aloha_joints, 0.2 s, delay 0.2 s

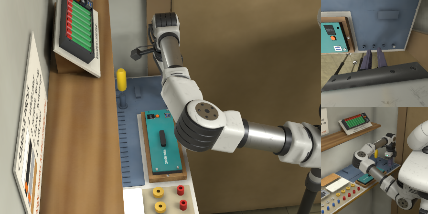R joints 5 109 86 97 69 89 -103, 520 -433 49, -4 -4 -100, 0 -100 4, 16. Torso joints 477. Camera 899 635 1021, -23 -69 -68, -95 32 0
[0.089, 1.896, 1.506, 1.690, 1.213, 1.546, -1.791, 0.15, 0.477]

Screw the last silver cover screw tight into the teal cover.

[0.230, 1.930, 1.601, 1.556, 1.179, 1.487, -2.431, 0.15, 0.476]
